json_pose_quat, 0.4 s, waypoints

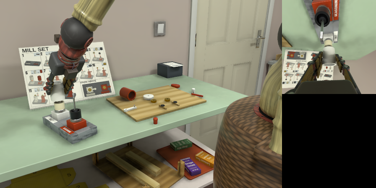R 635 388 1002, 70 5 -71, -7 100 0, 46. Camera -176 615 1253, 77 -55 -33, -59 -81 -2
{"arm": {"position": [0.635, 0.388, 1.002], "rotation": [0.381, -0.034, 0.924, 0.015], "gripper": 0.046}}

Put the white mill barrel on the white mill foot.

{"arm": {"position": [0.633, 0.388, 0.980], "rotation": [0.386, -0.033, 0.922, 0.017], "gripper": 0.043}}
